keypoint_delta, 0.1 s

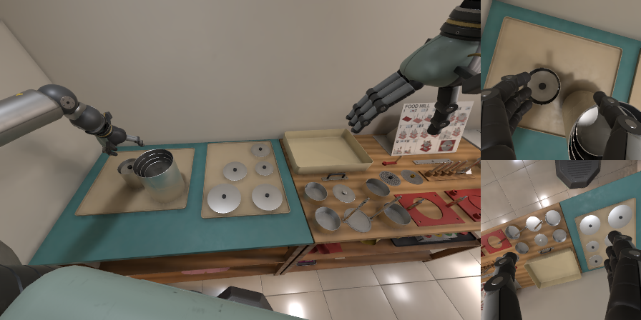R 312 205 287, 0 100 0, -98 0 18, 126, tips 0 -75 145, 23 74 147, 0 74 147, -23 74 147. L -488 507 541, -10 90 42, 97 -1 25, 91, tips 0 58 146, 23 -50 147, 0 -50 147, -23 -50 146. Base. Camera 753, 0 74 67, 100 0 0

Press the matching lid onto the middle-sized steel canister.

R501500500499500501499500501i500500500m500500500r500500500 L547492518489511473521509483t500492499i500511500m500511500r500511500 B500500500
